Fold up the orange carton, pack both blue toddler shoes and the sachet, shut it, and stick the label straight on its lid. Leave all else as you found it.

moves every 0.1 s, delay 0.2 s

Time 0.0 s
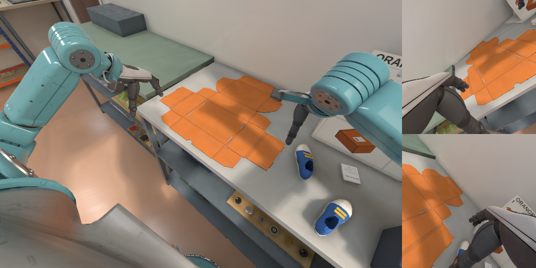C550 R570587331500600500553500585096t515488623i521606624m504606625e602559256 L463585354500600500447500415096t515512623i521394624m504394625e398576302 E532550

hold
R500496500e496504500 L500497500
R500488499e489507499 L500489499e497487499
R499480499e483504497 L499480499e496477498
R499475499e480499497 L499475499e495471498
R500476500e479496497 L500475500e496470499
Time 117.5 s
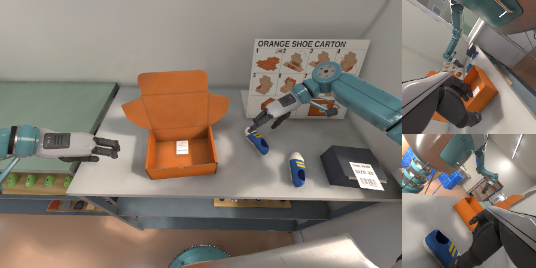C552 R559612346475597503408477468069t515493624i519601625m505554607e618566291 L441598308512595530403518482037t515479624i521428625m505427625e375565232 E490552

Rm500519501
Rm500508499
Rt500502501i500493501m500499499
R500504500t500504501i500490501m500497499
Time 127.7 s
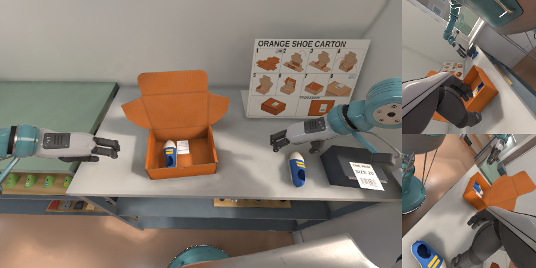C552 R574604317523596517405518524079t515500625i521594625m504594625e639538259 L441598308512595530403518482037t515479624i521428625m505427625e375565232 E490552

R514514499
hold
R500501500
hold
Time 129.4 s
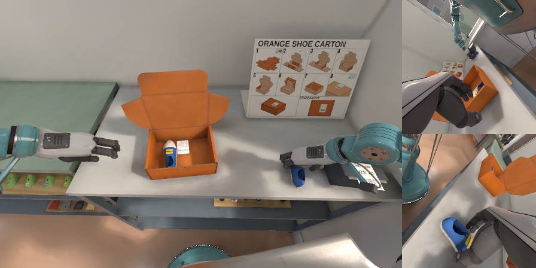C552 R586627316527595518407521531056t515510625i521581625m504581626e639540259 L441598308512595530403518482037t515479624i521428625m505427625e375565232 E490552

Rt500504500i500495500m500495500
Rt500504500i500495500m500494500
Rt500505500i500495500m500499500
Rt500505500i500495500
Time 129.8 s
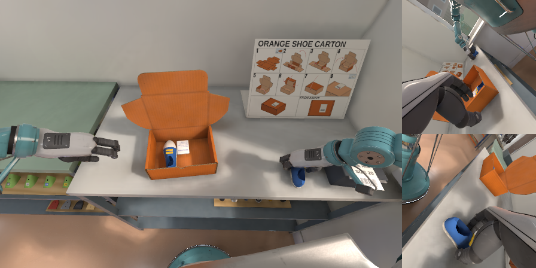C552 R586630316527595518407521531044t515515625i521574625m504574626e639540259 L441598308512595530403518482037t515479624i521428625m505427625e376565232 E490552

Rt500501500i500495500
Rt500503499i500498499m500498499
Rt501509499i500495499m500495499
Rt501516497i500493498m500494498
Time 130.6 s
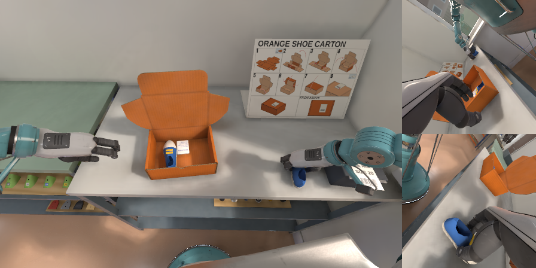C552 R586630316527594518407521531034t515520624i521568625m504571625e639540259 L441598308512595530403518482037t515479624i521428625m505427625e375565232 E490552

Rm500494498
R500492501
R500476501
R499462501
R498455500e502486484
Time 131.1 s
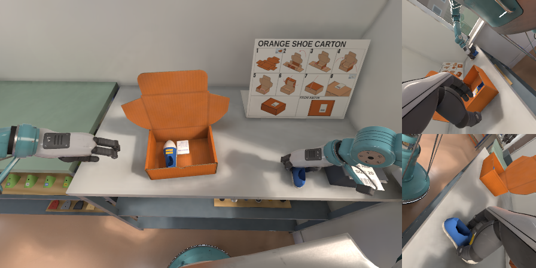C552 R586629316527595518407521531033t515521624i521567625m504570625e639540259 L441598308512595530403518482037t515479624i521428625m505427625e375565232 E490552

R491456501499498500500e502493489
R478460504498496501500
R464471506497494501500
R453484508497493501500
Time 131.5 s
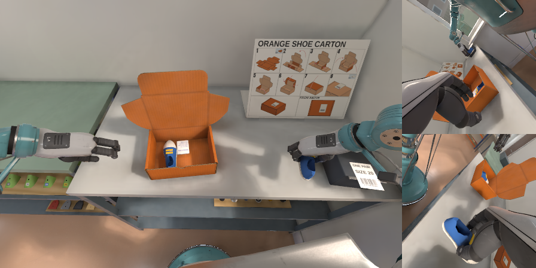C552 R585614316527594518407521531032t515521624i521567625m504570625e640535254 L441598308512595530403518482037t515479624i521428625m505427625e376565232 E490552

R446494509499492501500
R444499510501492500500
R443500509502492499500
R443500508503493500500
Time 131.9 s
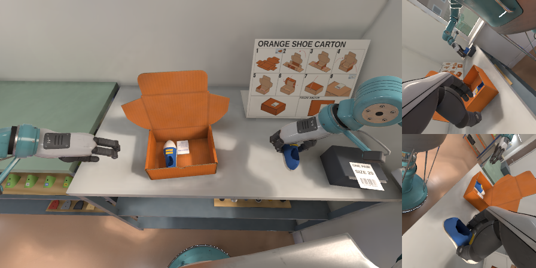C552 R566603319524595517404521520032t515521624i521567625m504570625e636545268 L441598308512595530403518482037t515479624i521428625m505427625e375565232 E490552

R444500508503493500500
R444500508502492500500
R443500509501492500500
R443500509500492501500
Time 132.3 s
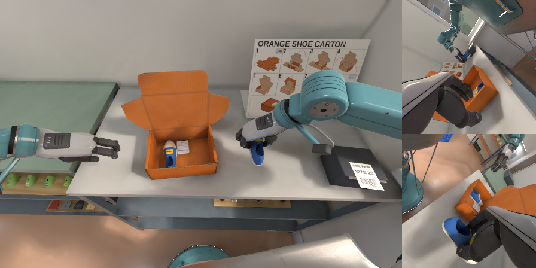C552 R543604323523595523403521510032t515521624i521567625m504570625e622559289 L441598308512595530403518482037t515479624i521428625m505427625e375565232 E490552

R444500508500492501500e450508532
R445499508500492500500
R450499508500493500500
R458500507500494501500
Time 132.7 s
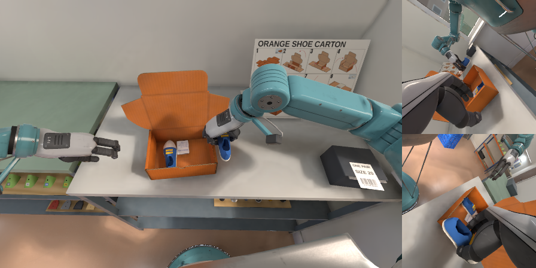C552 R519604327520595526402521499032t515521624i521567625m504570625e601566304 L441598308512595530403518482037t515479624i521428625m505427625e375565232 E490552

R473500504501495501500
R488499501
hold
R500500500
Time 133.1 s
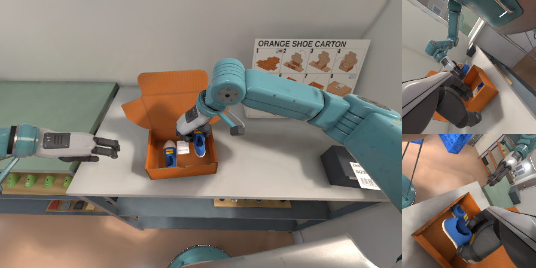C552 R501603330518595527403521490032t515521624i521567625m504570625e585566311 L441597308512595530403518482037t515479624i521428625m505427625e376565232 E490552

hold
R501502500
R502513500
R502524500
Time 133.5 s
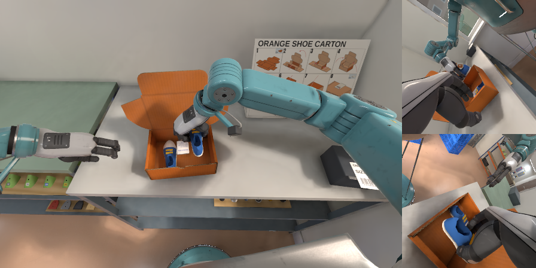C552 R500603330517594528403521489032t515521624i521567625m504570625e584567311 L441597308512595530403518482037t515479624i521428625m505427625e376565232 E490552

R502531500
R501532499
R501531499
R500529500
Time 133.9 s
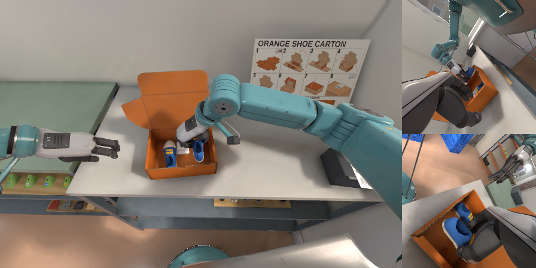C552 R501614330517595528403521489032t515521624i521567625m504570625e585571309 L441598308512595530403518482037t515479624i521428625m505427625e375565232 E490552

R500523500
R500517500
R500514500
R500513499
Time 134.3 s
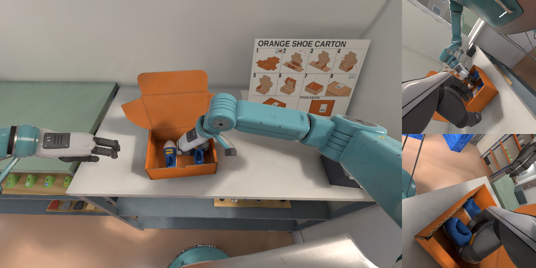C552 R501624330517594528403521489032t515521624i521567625m504570625e586576306 L441597308512595530403518482037t515479624i521428625m505427625e375565232 E490552

R500508500
hold
R500500500
hold
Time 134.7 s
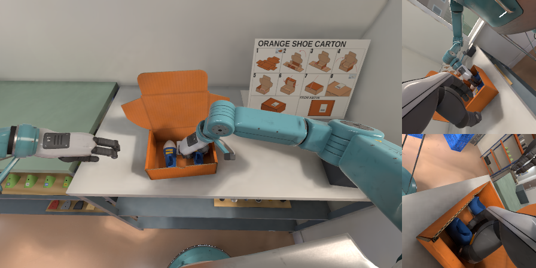C552 R501629330517594528403521489032t515521624i521567625m504570625e585578305 L441597308512595530403518482037t515479624i521428625m505427625e375565232 E490552

hold
R500499500t501507499i499495499m500497499 Lt500498500i500501500
R499498500t501500500i500499500m500499500 Lt500494499i500503499m500502499
R498497500t500499500i500501500m500501500 Lt500499500i500501500m499500500
R497498500t500499500i500502500m500502500 Lt500496500i500503500m500502500
R497499500t499499500i500502500m500503500 Lt500501501i500500501
R497496500t500498500i500503500m500503500 Lt500498500i500501500m500501500
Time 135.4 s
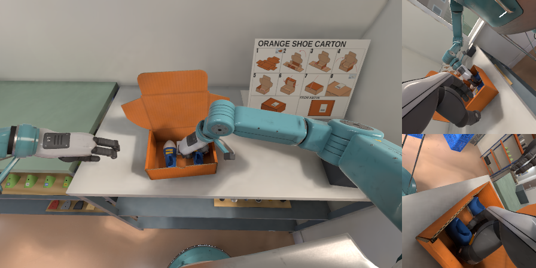C552 R501628329517594528403521489035t516519625i521568626m504570626e585578305 L441597308512595530403518482032t515476624i521430625m504428625e375565232 E490552

R498482500t500492500i500511500m500508500 Lt500501500m500501500
R499465500t500488500i500517500m500513500
R501452499499501502500m500512500
R503446499498502504500e507476509
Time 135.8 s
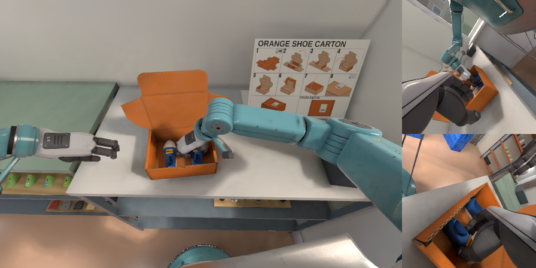C552 R500625329517594528403521490042t515516625i521573626m504575626e584577306 L441597308512595530403518482030t515475624i521431625m504429625e375565232 E490552

R506451498496504509500
R510460497494506515500
R512472497493507518500m500501500
R512479497493507518500
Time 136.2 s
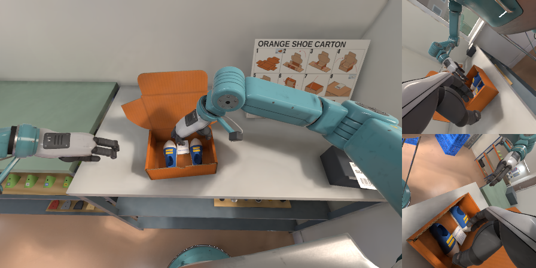C552 R501605329511596525401514492065t515507625i521587626m504586626e588569309 L441598309512595530403518482031t515476624i521431625m504430625e376565232 E490552

R511484496494506517500
R511486497494506518500
R512487498494507518500
R513488499493507518500
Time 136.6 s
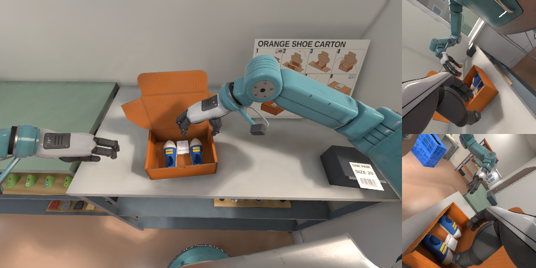C552 R505594327488598516401488501066t515506625i521587626m504587626e600570303 L441598308512595530403518482031t515476624i521431625m504430625e376565232 E490552

R513488501493507518500
R514488503494507518500
R514488504494506517500
R515488505493506517500
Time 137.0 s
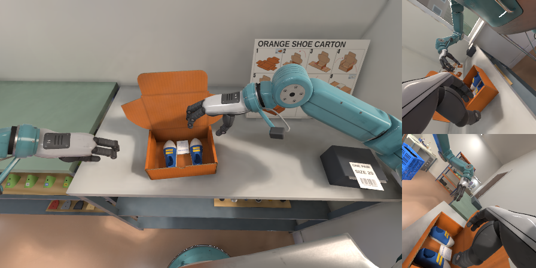C552 R508589326467594510407466512066t515506625i521587626m504587626e612572293 L441598308512595530403518482031t515476624i521431625m504430625e375565232 E490552

R515489508493507518500
R516489509494507518500 L503500500
R516489510494507518500 L516501503499501500500
R516489511494507518500 L530501506499502499500
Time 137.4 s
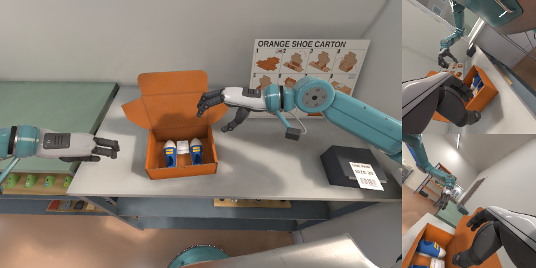C552 R514583328442581506422443526066t515506625i521587626m504587626e620572284 L441598308512595530403518482031t515476624i521431625m504430625e376565232 E490552

R517490512493506518500 L543502508498502499500
R517490511493506518500 L550502509498502499500
R516490511494507518500 L553502510498503499500
R516490512494507518500 L553502510498503499500
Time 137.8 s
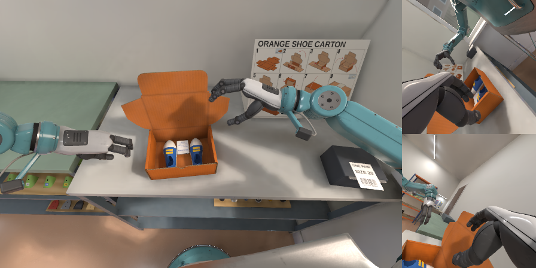C552 R520578333424564506442428539066t515506625i521587626m504587626e623577275 L452598311513595528403519483031t515476624i521431625m504430625e380572241 E490552

R514489519494506517500 L553502509499503498500
R510489526494506515500e483519501 L551502509499503498500
R503492530497504510500e484510514 L543502508499503499500
R497495530e485503521 L532501506499502499500
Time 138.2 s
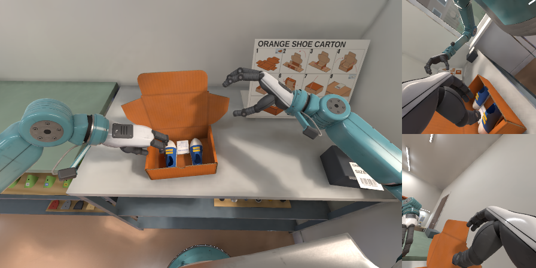C552 R527572339410543509466420550066t515506625i521587626m504587626e618588268 L475599315516595525403520487031t515476624i521431625m504430625e393580258 E490552

R495497519e490500516 L518501503
Re497500506
R500500500
hold
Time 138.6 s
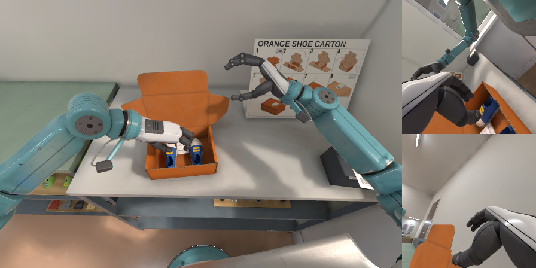C552 R527570350407535510475419553066t515506625i521587626m504587626e612590274 L489600317518596523403521489031t515476624i521431625m504430625e403584266 E490552

hold
R492503501 L514504503
R484506503500499500500 L529509507
R479509504 L541513511
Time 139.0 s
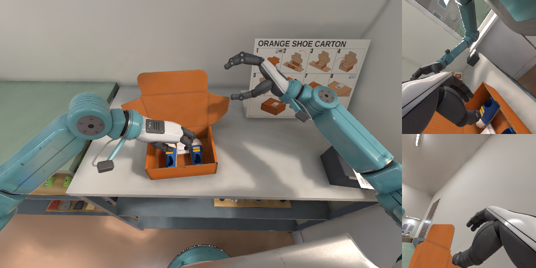C552 R527569350407536511475419553066t515506625i521587626m504587626e612590274 L489600317518596523403521489031t515476624i521431625m504430625e403584267 E490552

R477509505 L543516513
R477508503 L535519510500500500500
R480507502 L522520507
R483507502 L510519504
